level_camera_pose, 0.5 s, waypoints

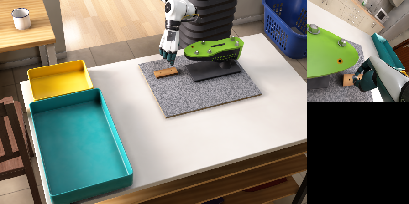R 125 1171 1407, 0 100 0, -16 0 -99, 1, tips 15 34 124, 16 56 125, 6 44 67, -10 41 58, -21 41 53. Base. Camera 2097, 3 71 70, 100 -4 0
R531793602500600500484500401001t500500500i500500500m500500500r500500500l500500500 B500500500

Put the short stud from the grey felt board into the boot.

R533766603500600500501500400000t501510497i502492497m500501497r499501497l500501498
